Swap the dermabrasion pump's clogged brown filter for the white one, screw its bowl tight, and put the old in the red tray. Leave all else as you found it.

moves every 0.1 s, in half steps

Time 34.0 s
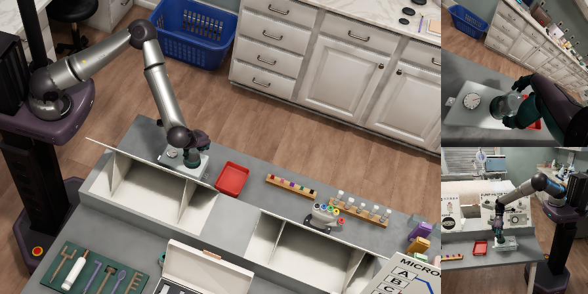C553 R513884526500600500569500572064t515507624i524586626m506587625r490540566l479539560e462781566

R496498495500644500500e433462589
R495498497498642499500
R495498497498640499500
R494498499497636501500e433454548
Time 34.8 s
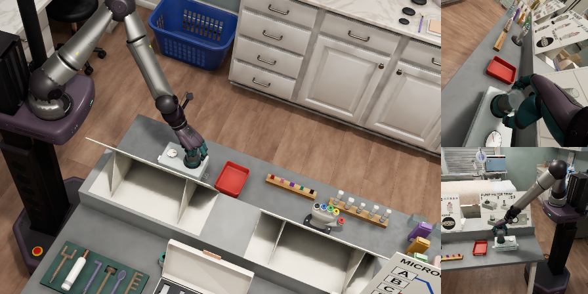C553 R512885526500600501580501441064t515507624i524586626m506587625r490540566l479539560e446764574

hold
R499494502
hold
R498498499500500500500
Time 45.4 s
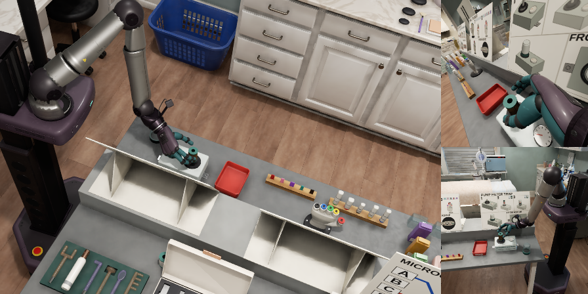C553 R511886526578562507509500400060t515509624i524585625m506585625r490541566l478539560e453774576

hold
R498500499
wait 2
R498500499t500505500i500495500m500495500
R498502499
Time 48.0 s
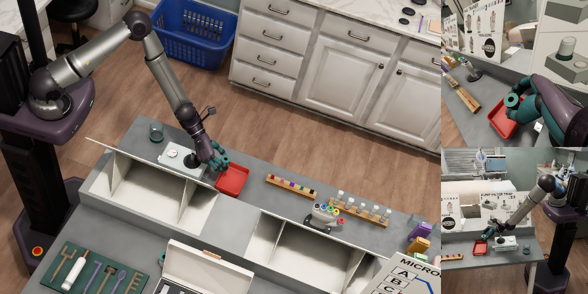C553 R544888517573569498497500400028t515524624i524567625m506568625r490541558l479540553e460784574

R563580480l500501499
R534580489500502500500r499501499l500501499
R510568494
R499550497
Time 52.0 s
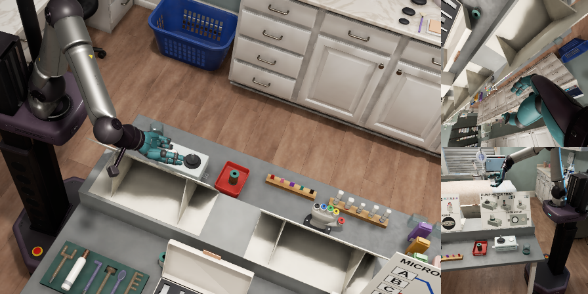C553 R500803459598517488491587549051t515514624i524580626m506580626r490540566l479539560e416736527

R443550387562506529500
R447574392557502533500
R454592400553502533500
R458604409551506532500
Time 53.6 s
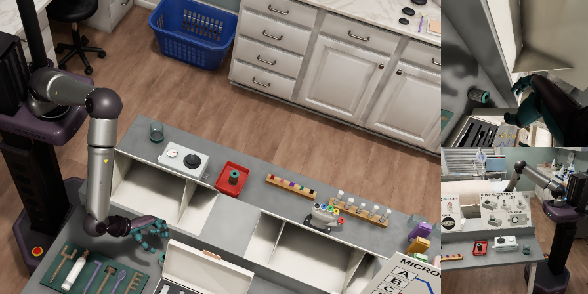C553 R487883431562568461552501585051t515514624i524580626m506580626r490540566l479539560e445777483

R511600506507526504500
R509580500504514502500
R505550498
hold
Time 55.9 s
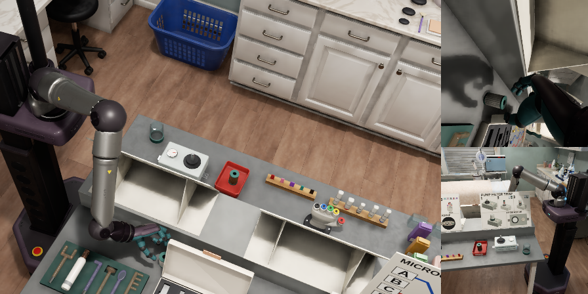C553 R488896431558569457560500580051t515514624i524580626m506580626r490540566l479539560e448786480

R514538492
R515542490
R514540492
R510534494
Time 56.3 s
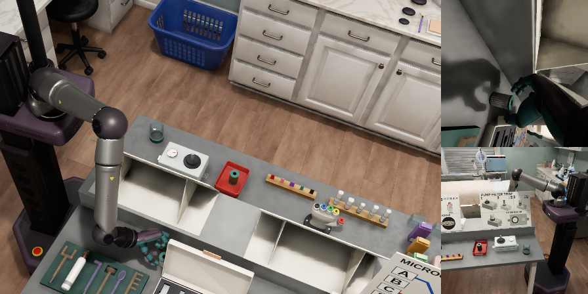C553 R490902429558570457559500580051t515514624i524580626m506580626r490540566l479539560e449793478

R506524497501500498500
R504514497
hold
R500502500
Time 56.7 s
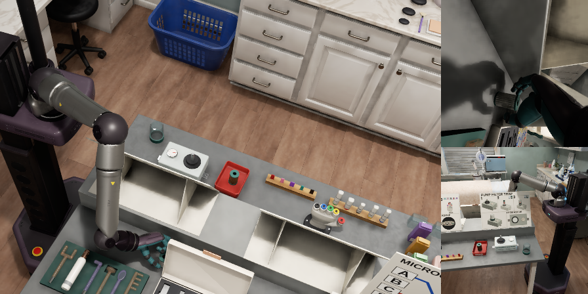C553 R492906428558569457559500580051t515514624i524580626m506580626r490540566l479539560e449796477

hold
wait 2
Rt500505500i500495500m501494500
R499498502500502500500
Rt500505500i500494500m500494500
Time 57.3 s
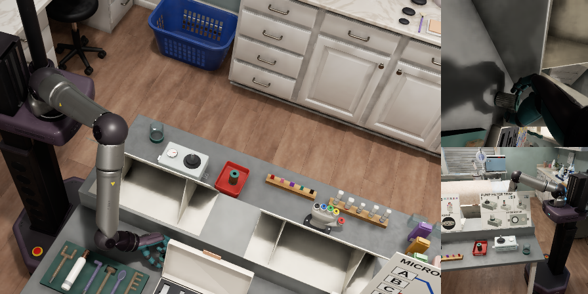C553 R492907428558569457559500580045t515516625i524577626m506577626r490540566l479539560e449796477

R499498502500500500500t500504500i500494500m500494500
Rt500504500i500494500m500494500
R499498502500500500500t500504500i500494500m500494500
Rt500504500i500494500m500494500
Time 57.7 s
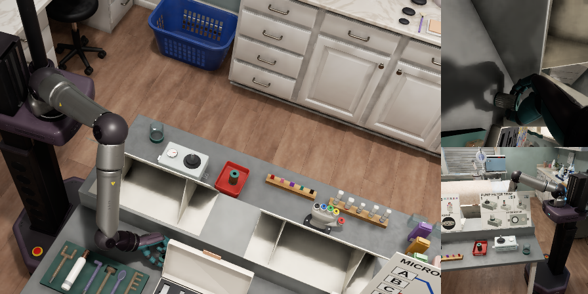C553 R492907428558569457560500580032t515522625i524569626m506568626r490540566l479539560e449796477

R496494503500500500500t499500500i500499500m500494500
R491476509t500502499i500497499m500499499
R483452511t501511498i499494498m500497498r500500499l500500499
R472422514500498500500t502519496i499491498m499494497r500500497l501500497
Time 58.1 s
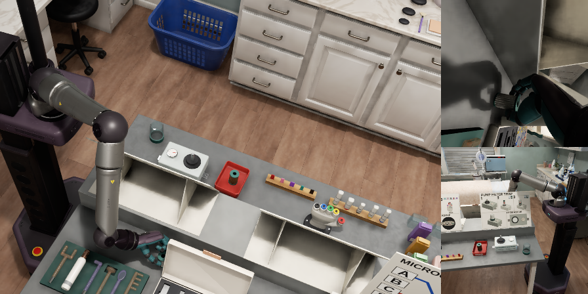C553 R491904429558570457560499580030t515521624i524567625m507565625r490540566l479539559e449793478

R464398512500494500500t502521495i499490498m499492497
R460380503502490501500m500491497r500500497l501501497
R457370495502488501500t502521494i498488496m500490496r500500497l501500497
R455364487504486502500t502522494i498487496l500500498
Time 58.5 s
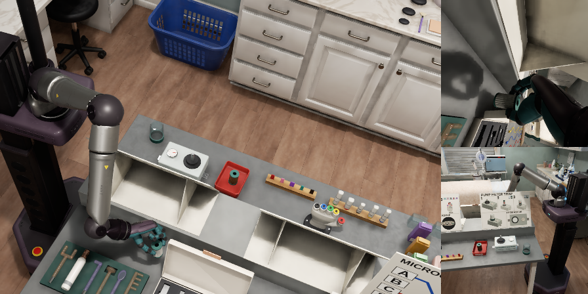C553 R485886430560570460556499583027t515523624i524567626m507565625r490540562l479539555e445780482

R455362487504484502500r500500497l500500498
R459362491504484502500l500500498
R468360501502486501500r500501497l500501498
R477360513502488501500
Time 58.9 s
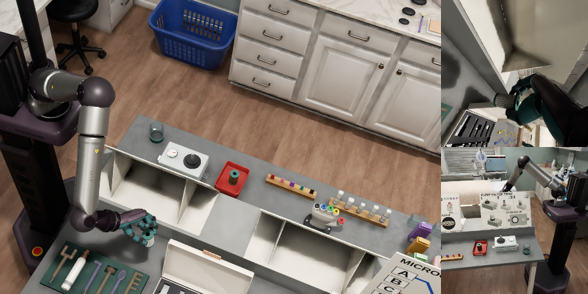C553 R479863428562571466549499587027t515523624i524567626m506565625r490540558l479540553e439767487

R484360525
R492362539503494499500r500501499l500501499
R499364547501496498500
R508368557
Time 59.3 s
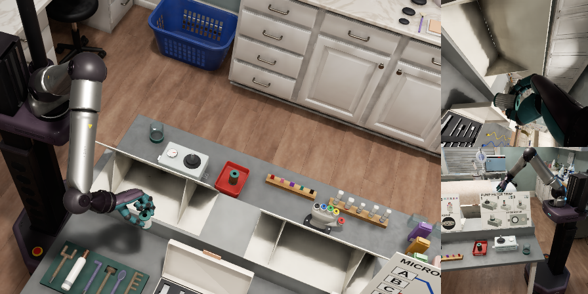C553 R477840434563571469545498589027t515523624i524567626m506565625r490542557l478541552e433754497

R514372562r499501499l500501499
R519374570499500497500
R521378575499502497500
R527388585499504497500
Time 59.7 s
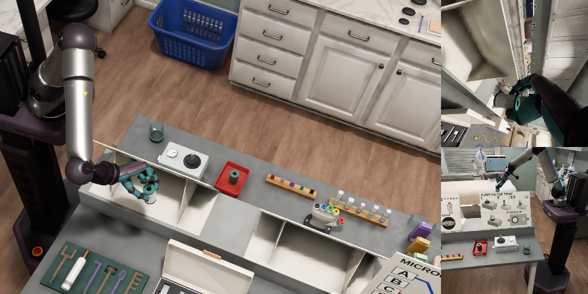C553 R480820444564570469545498589027t515523624i524567626m506565625r490542556l478542551e425743512

R531402594
R538426610499504497500
R542454620498506499500
R545490627498506499500
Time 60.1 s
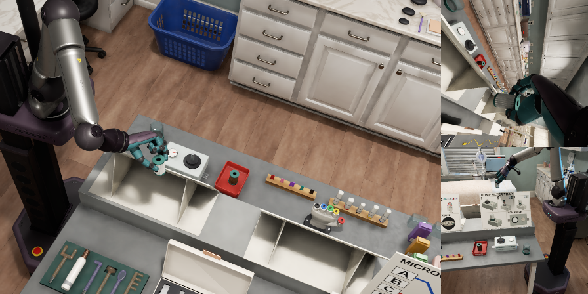C553 R486806461564569467548498588027t515523624i524567626m506565625r490542556l478542551e412735527

R545522627498506499500
R542552620500506500500
R539572612500506500500
R536586606500506500500
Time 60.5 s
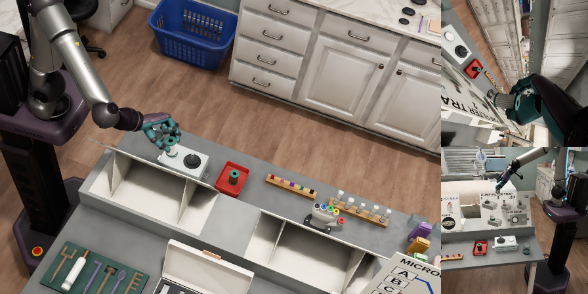C553 R494812481563569464551499586027t515523624i524567626m506565625r490542556l478542551e402732534

R534594601500506500500
R533602595500506500500
R533606591500506500500
R530608587500506500500
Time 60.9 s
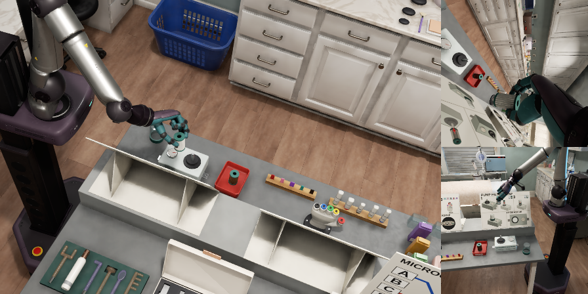C553 R500829497561569461554499584027t515523624i524567626m506565625r490542556l478542551e406733535

R530608587e583522515
R531608585500504500500
R531606585499506502500
R531606585
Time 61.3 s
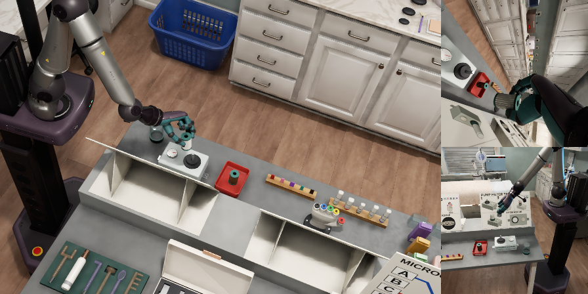C553 R506847511560569460556499583027t515523624i524567626m506565625r490542556l478542551e420737538

R529606584500506500500
R525608575
R521606562500504500500
R513594539
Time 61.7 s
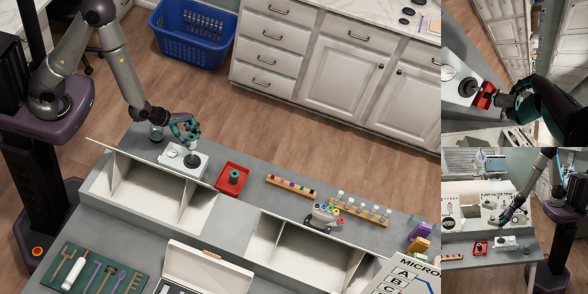C553 R511865524558570458559500581027t515523624i524567626m506565625r490542556l478542551e438747545

R505576521
R499548506
hold
hold
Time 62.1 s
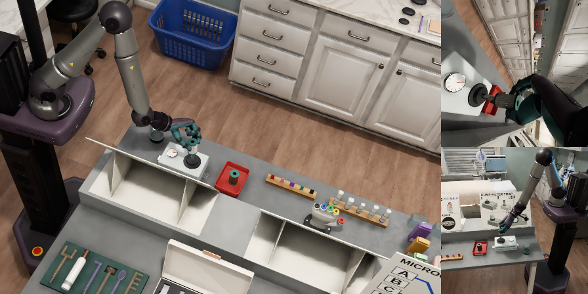C553 R512875527558570458559500581027t515523624i524567626m506565625r490542556l478542551e447754549

hold
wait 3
R497500496
Rt503522494m499491497r500501500
hold
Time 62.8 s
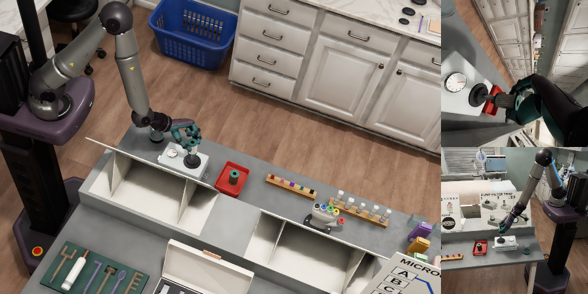C553 R512875527558570458559500581027t515523624i524567626m506565625r490543556l478542551e447754548

hold
hold
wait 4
R501506498499502497500
R504512497
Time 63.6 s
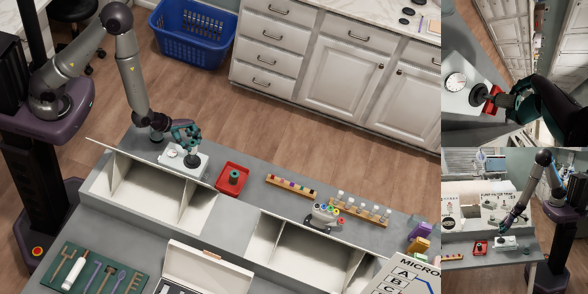C553 R512876527558569457560500580027t516523624i524567626m506565625r490543556l478542551e447755548

R504518497e523524512
R501518498
R499520497
R498522499
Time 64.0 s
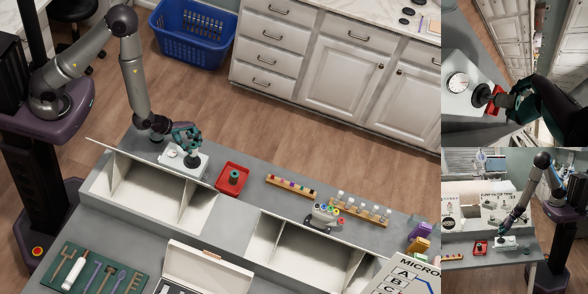C553 R513879527558569457560500580027t516523624i524567626m506565625r490543556l478542551e451758550

R498528499
R498534499
R496538498
R496538498
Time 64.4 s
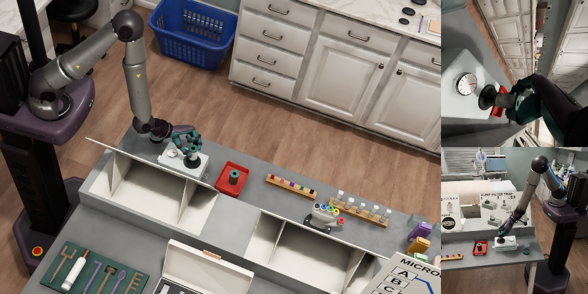C553 R513885527558569457560500580027t516523624i524567626m506565625r490543556l478542551e455763551

R496526498
hold
hold
hold
R498500499501500498500t501517496i498490497m500494498
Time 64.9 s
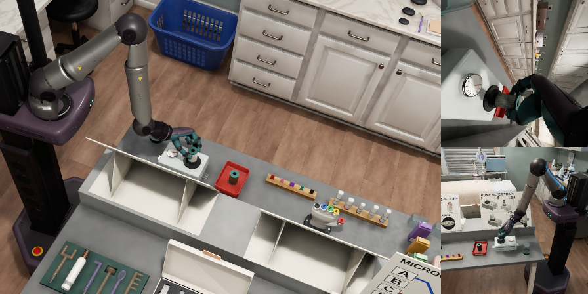C553 R513887527558569457560500580027t515523624i524567626m506565625r490543556l478542551e457766551

Rt500506499i499497499m500498499
Rt500499500i500501500m500501500
R496496498t501497500i501503500m500503500
R489478503t501495500i500505500m500505500
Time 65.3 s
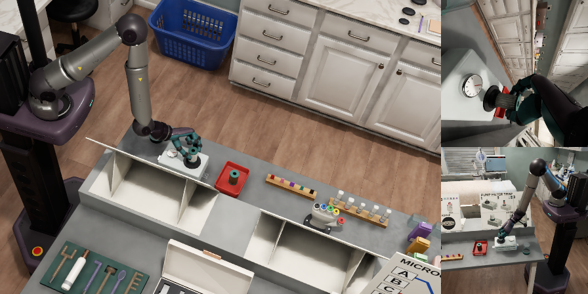C553 R513887527559569457560499580032t515521624i524569626m506567626r490543556l478542551e458766551

R478460511501496503500t501484500i500518500m500519500r500498503l500498504
R451456528505484512500t500482500i500521500m500522500r500499503l500499503
R427466542510470524500t499488500i500515500r500498506l501498505
R408490560517458536500r500500504l501500503
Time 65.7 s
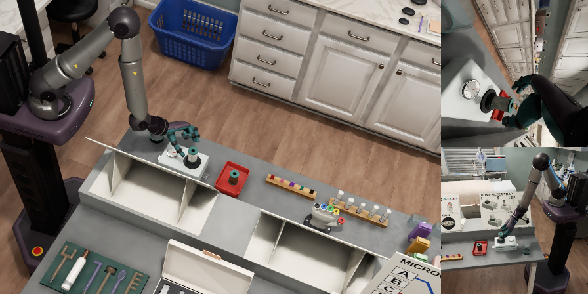C553 R507882531558573463554500584070t515504625i524590626m506589626r490541560l478540554e451758549

R406506572519450545500r500500504l500500503
R409514583520446552500r500500502l500500502e472472471
R415514593518446555500r500500502
R422508594517446557500r500500502l501500501
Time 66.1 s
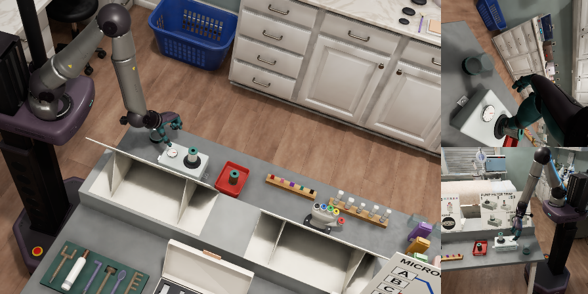C553 R491884545544589486527501596072t515503625i524591626m506590626r490541564l478540558e446752544

R427504592513448560500l501500501
R435500581509450559500r500499501
R445502568502454558500r500499501l500499501
R459516546498464546500
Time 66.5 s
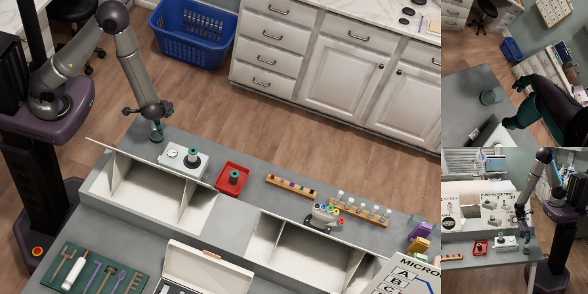C553 R480885560515599500499500600072t515503625i524591626m506590626r490540566l479540559e445752547

R474532527496476532500
R487532511
R494520503501496507500
hold
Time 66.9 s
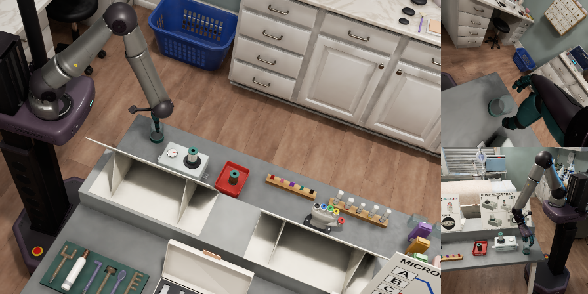C553 R476889563501600499488501599072t515503625i524591626m506590626r490540566l478539559e450757551

hold
hold
R498500499
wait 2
R498508499t500504500i500497500m501495500
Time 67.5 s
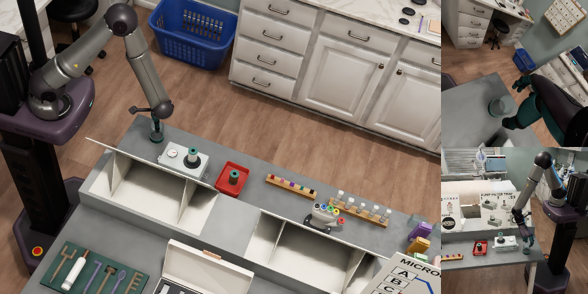C553 R476890563500600500488500599072t515503625i524591626m506590626r490540566l478539559e450758551

R496518498
R496530498i500497500m500495500
R498538499t500503500i500497500m500495500
R498540499t500503500i500497500m500495500
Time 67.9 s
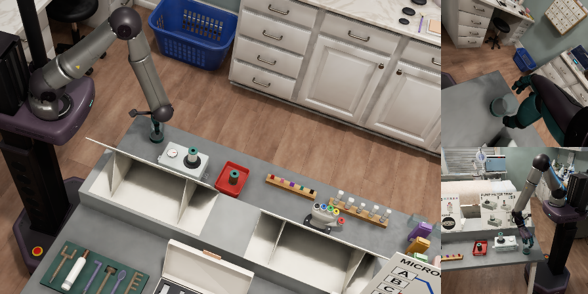C553 R476895563500600500488500599062t515508625i524586626m506583626r490540566l478539559e453761551

R497538501t500504500i500497500m500495500
R497532501i500496500m500495500
R498526499t500504500i500496500m500500499
R496518498t500504500i500496500m500502500
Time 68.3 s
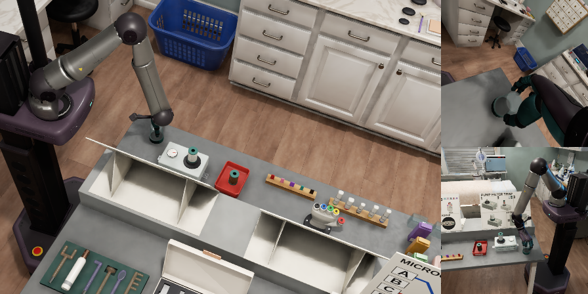C553 R476900563500600500488500599053t515512625i524582626m506580625r490540566l478539559e457765551

R496512498t500504500i500495500
R496508498t500504500i500495500m500501500
R498506499t500499500i500498500
Rt501515498i499493499m500492498r500500499l501500499
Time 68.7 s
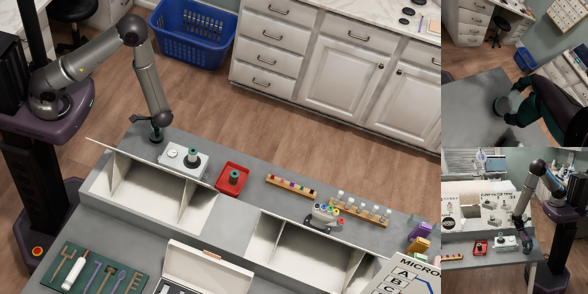C553 R476902563500600500488500599051t515513625i524579626m506581625r490540566l478539559e458767551

Rt503531493i498485497m499484496r500500497l501500497
R498500499500498500500t504543486i498479495m499480494
R498496499i498479495r500500497l501500497
R498478499500502500500t504543485i498476494m500480494r500500497
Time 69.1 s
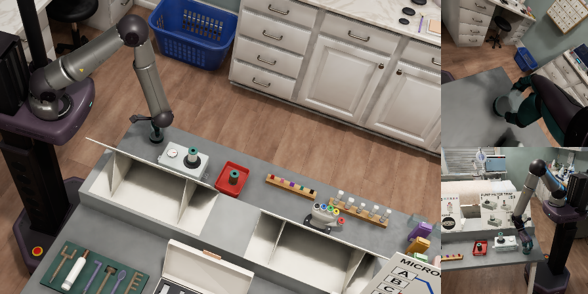C553 R476902563500600500488500599046t514516624i524578625m506578624r490540563l479539556e458767551

R498454499500512500500r500500497l500500498
R496422498501522498500r500500497l500500498
R496398498500530500500
R496378498500534500500t506542485r500501497l500501498
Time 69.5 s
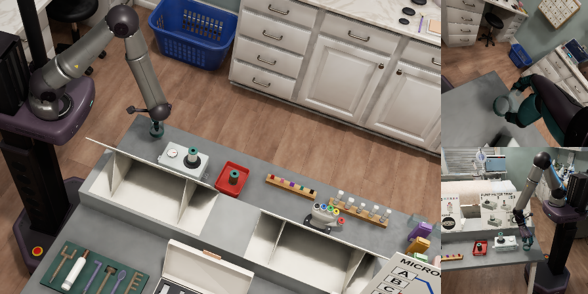C553 R476889563500600500500500600046t514517624i525578625m506578625r490540559l479539554e451758550

R500372496500536500500
R510372485500536500500
R525382470502534501500r500501499l500501499
R547410448502526501500
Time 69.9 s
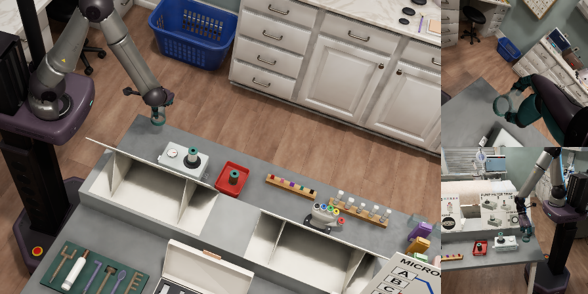C553 R479869561500600500520500598046t514517624i525578625m506578625r490541557l478541552e433744549

R567442427500518500500
R582474412500510500500r499501499l500501499
R589492407
R589502403
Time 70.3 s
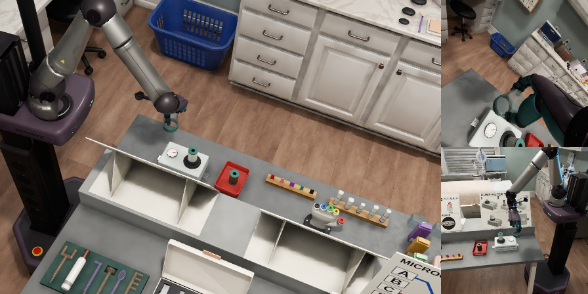C553 R492864547500600500526500597046t514517624i525578625m506578625r490542556l478542551e436745545

R588506405
R586506405
R581506410
R568504425
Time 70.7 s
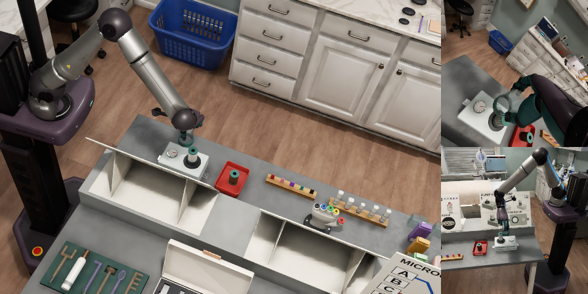C553 R507865532500600500526500597046t514517624i525578625m506578625r490542556l478542551e447753540

R552502442
R531500464
hold
hold
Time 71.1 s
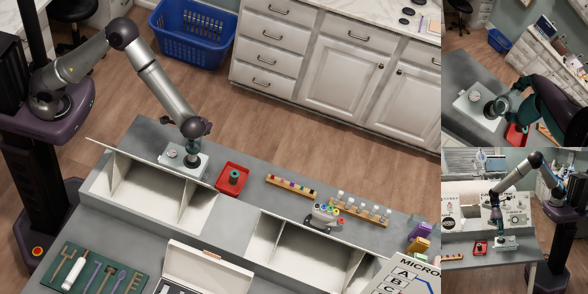C553 R512866526500600500526500597046t514517624i525578625m506578625r490542556l478542551e452758537

hold
hold
R501514498501490503500t507542485i496476494r500501499
R502530496501476507500
R504546497501452507500
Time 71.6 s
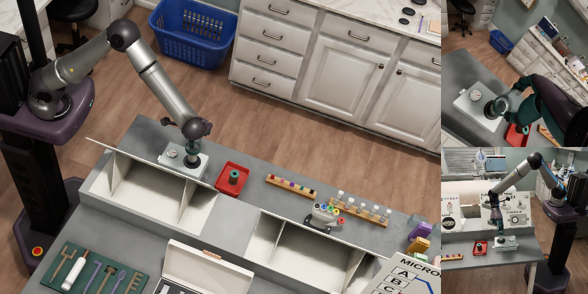C553 R513867526499600500521500598046t516516624i524578625m506577625r490543556l478542551e454761536

R501552498500434504500
R500556500499420502500
R497554501500416500500
R497550501500426500500t503542485
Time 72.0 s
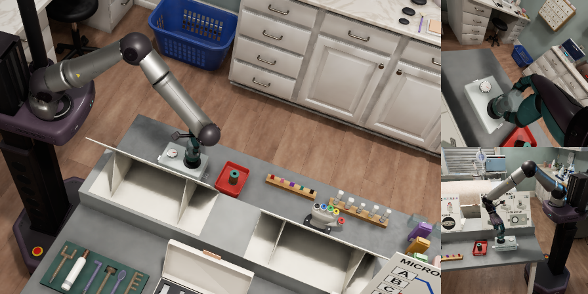C553 R513877526497600499481500598046t517516625i523578625m506577625r490543556l478542551e463772535

R497544501500444500500
R496538498500468500500
R496532498
R496520498500506500500
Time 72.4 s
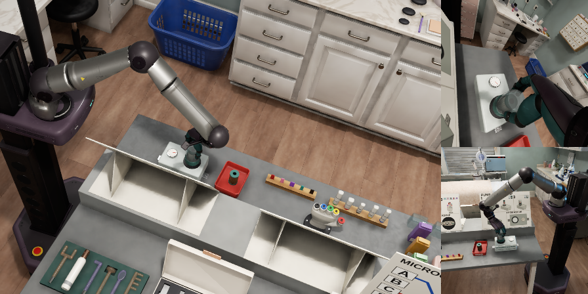C553 R513884526497600498457500590046t517516625i523578625m506577625r490543556l478542551e467779535

R496510498500524500500t502542485
R499506497500548500500
R499506497500570500500
R500504496500598500500
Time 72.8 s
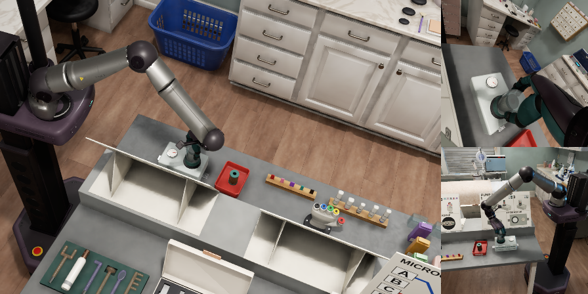C553 R513884526497600499476500597046t515516624i524578625m506577625r490543556l478542551e466777535

R498504495500620500500
R498504495500634500500
R497504496501638498500
R497504496501640498500
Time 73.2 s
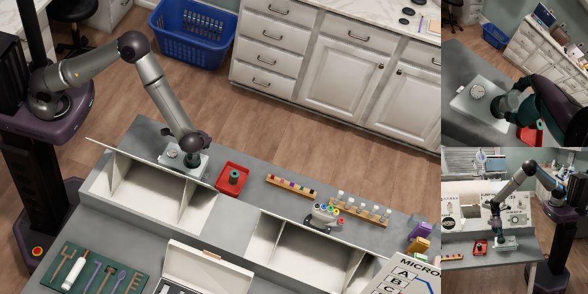C553 R513884526497600502544500590046t516516624i524578625m506577624r490543556l478542551e460768535

R497504496501640498500
R497504496500642500500
R496504495500642500500
R493504496502640501500t502544485i498478495m500483495e467476587
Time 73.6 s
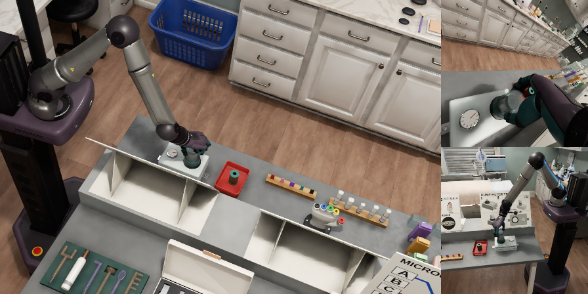C553 R513884526500600503595499533046t515514624i523576625m506575624r490543556l478542551e452758541

R491504495502638501500e472498626
R490504497502638501500e476522662
R492504498500638500500
R492504498500640500500
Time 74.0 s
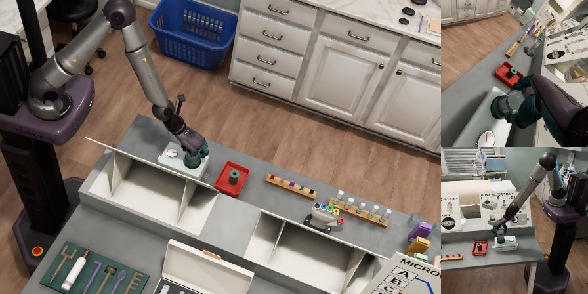C553 R513884526501600504594500466046t513515624i524576625m507576624r490543556l478542551e448759562

R492504498500640500500
R493504501500642500500e488580619
R493504501500642500500t507544485i497479495
R494502503500642500500
